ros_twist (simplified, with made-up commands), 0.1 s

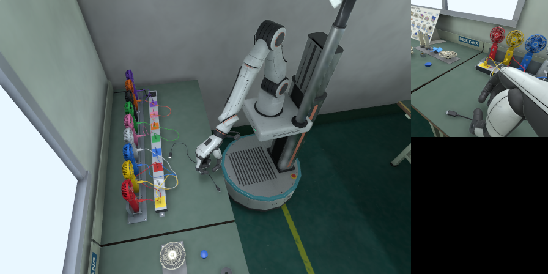R 510 322 57, 2 45 -89, 99 14 9, 6, tips 25 47 155, 25 87 156, 9 62 105, -14 57 94, -30 55 85. Base. Camera 688 956 1137, -15 -62 -77, -97 25 -1

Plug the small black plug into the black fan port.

twist: {linear: {x: -0.040, y: 0.125, z: -0.086}, angular: {x: -0.12, y: 0.10, z: 0.27}}
gripper: {position: 0.006}
thumb: {thumb_x: 0.000, thumb_y: 0.000, thumb_z: 0.000}
index: {index_x: 0.000, index_y: 0.000, index_z: 0.000}
middle: {middle_x: 0.000, middle_y: 0.000, middle_z: 0.000}
ring: {ring_x: 0.000, ring_y: 0.000, ring_z: 0.000}
little: {little_x: 0.000, little_y: 0.000, little_z: 0.000}
cmd_vel: {linear: {x: 0.000, y: 0.000}, angular: {z: 0.00}}
